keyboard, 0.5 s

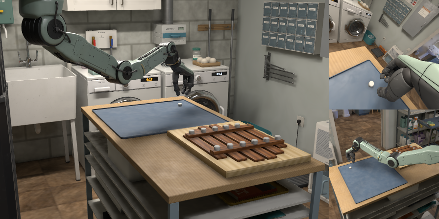R 87 483 2086, -1 100 0, 73 1 68, 26, tips 20 34 148, 31 78 150, 8 79 150, -13 49 80. Base. Camera 568, 0 27 96, 100 0 0

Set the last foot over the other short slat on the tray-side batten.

> a8 f31 w17 e1 x1
